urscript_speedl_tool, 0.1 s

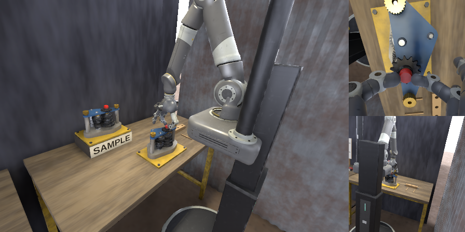R -6 415 861, 0 100 0, -66 0 75, 17, tips 0 -23 157, 30 95 176, 0 17 159, -30 103 173. Base. Camera 589, 3 37 93, 100 -9 0

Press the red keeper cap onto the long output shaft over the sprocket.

speedl(in_tool([-0.003, 0.000, -0.018, 0.00, 0.00, 0.00]), a=5)
rq_move(251)
set_thumb([0.000, 0.000, 0.000])
set_index([0.000, 0.000, 0.000])
set_middle([0.000, 0.000, 0.000])
set_ring([0.000, 0.000, 0.000])
set_base([0.000, 0.000, 0.00])
